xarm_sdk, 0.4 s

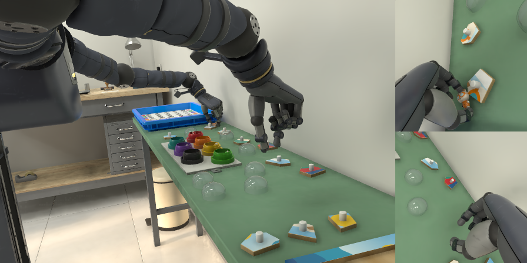R 470 -310 138, 0 0 -100, 91 42 0, 12, tips 15 28 124, 15 66 125, 7 44 74, -10 41 66, -21 39 60. L 643 483 15, 23 12 -97, -46 89 0, 16, tips 15 -24 125, 15 -68 126, 6 -43 70, -10 -41 61, -21 -40 56. Base. Camera 179 -829 301, 27 94 -22, 95 -30 -8
right.set_servo_cartesian([470.3, -310.1, 137.6, -179.9, 0.2, 115.1])
right.set_gripper_position(108)
right.move_thumb(14.9, 27.6, 124.2)
right.move_index(15.0, 65.9, 125.5)
right.move_middle(6.7, 43.7, 74.3)
right.move_ring(-10.0, 40.6, 66.3)
right.move_little(-21.1, 38.9, 59.7)
left.set_servo_cartesian([643.4, 483.2, 15.4, 179.9, 14.9, -152.5])
left.set_gripper_position(146)
left.move_thumb(14.9, -24.0, 124.6)
left.move_index(14.5, -67.6, 125.8)
left.move_middle(6.5, -43.4, 69.6)
left.move_ring(-9.7, -40.5, 61.3)
left.move_little(-21.0, -39.9, 56.0)
base.move(0.0, 0.0, 0.0)

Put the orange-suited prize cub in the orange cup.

right.set_servo_cartesian([470.6, -310.0, 137.5, -179.8, 0.2, 115.1])
right.set_gripper_position(112)
right.move_thumb(15.2, 27.9, 124.6)
right.move_index(15.0, 66.0, 125.4)
right.move_middle(6.6, 43.7, 74.5)
right.move_ring(-10.1, 40.7, 66.5)
right.move_little(-20.8, 38.8, 59.6)
left.set_servo_cartesian([633.6, 473.5, 38.5, 179.8, 14.9, -152.4])
left.set_gripper_position(14)
left.move_thumb(15.2, -29.3, 123.7)
left.move_index(15.1, -61.4, 124.6)
left.move_middle(6.5, -43.4, 68.5)
left.move_ring(-9.7, -41.5, 60.3)
left.move_little(-21.0, -39.9, 55.0)
